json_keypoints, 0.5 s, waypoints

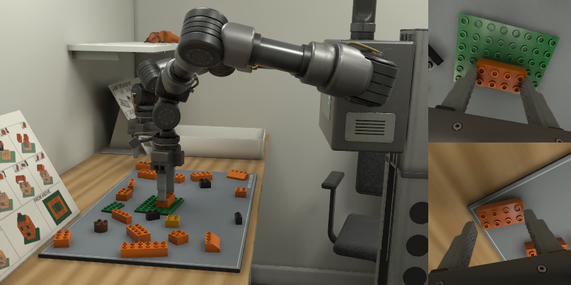R 693 -225 839, 0 0 -100, -96 27 0, 62. L 549 148 831, 0 0 -100, -14 -99 0, 57. Base. Camera 292 1460 1242, 10 -97 -20, -99 -11 2
{"right": {"points": [693.3, -225.0, 958.8, 732.5, -236.4, 838.8, 654.0, -214.5, 838.7]}, "left": {"points": [549.1, 148.7, 951.3, 544.3, 110.6, 831.4, 554.6, 186.4, 831.2]}, "base": [0.0, 0.0, 0.000]}

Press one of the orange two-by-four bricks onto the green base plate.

{"right": {"points": [693.3, -225.0, 958.7, 732.6, -236.4, 838.7, 654.0, -214.5, 838.7]}, "left": {"points": [548.6, 148.6, 939.3, 544.4, 115.3, 819.3, 553.5, 181.5, 819.2]}}
